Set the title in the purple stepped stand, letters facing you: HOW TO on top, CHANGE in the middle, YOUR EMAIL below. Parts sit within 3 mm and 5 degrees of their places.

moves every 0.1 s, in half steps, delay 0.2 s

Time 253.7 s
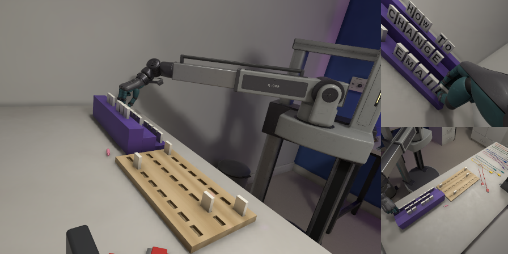C519 R440582521486598488430481431009t515535622i523560622m506558624r492529565l482531557e488536542

R501464496t500493500i500509501m500509499r500501504l500500502
R500436498t500490500i500514501m500514499r500501506l500500508
R502412498t500489501i500515501m500514500l500500506
R506400497t500488501i500514501m500512500r500500506l500501509
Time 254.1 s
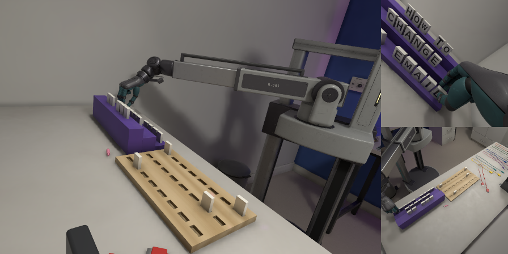C519 R440577520486598488430481431021t515530621i523567623m507564623r492529567l482531558e488529542

R510398497t500490500i501510500m500509500r500500505
R526402499t500494500r500500504l500502504
R546412502i500501500r500501503l500501502
R552430501i500498500l500501502
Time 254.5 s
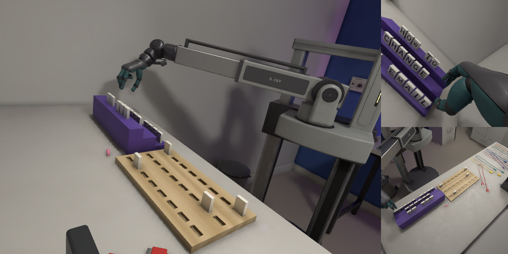C519 R442555521486598488430481431049t515517622i524584624m507579623r492529575l482531567e491510542

R544450500
R526472499i500498500r499501501l500501502
Ri500498499
hold
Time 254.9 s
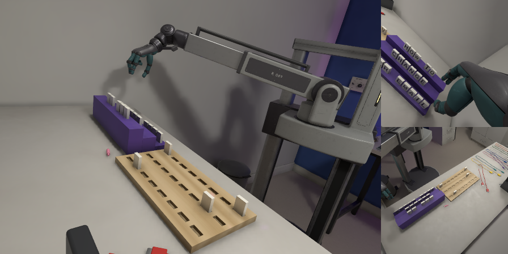C519 R451542521485598488430481431051t515515622i524582624m507580623r492530577l482532569e499501542

R500500498
Rl501500501
hold
hold
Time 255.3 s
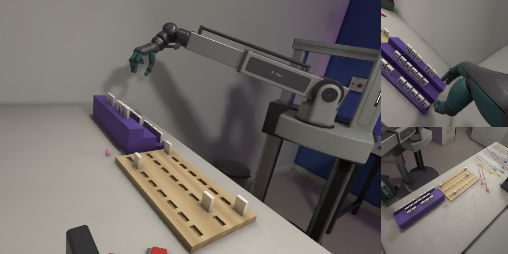C519 R452541521486598488430481431050t515515622i524580623m507580623r491531578l481533570e500500542

hold
hold
hold
hold
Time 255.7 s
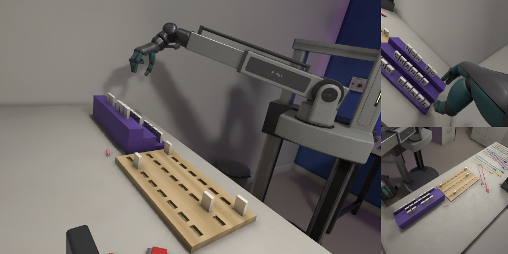C519 R452541521486598488430481431050t515515622i524580623m507580623r491531578l482533570e500500542

hold
hold
hold
hold
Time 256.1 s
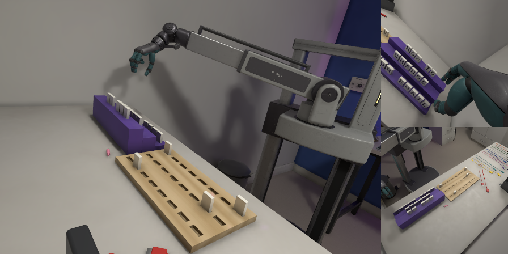C519 R452541521486598488430481431050t515515622i524580623m507580623r491531578l482533570e500500542

done
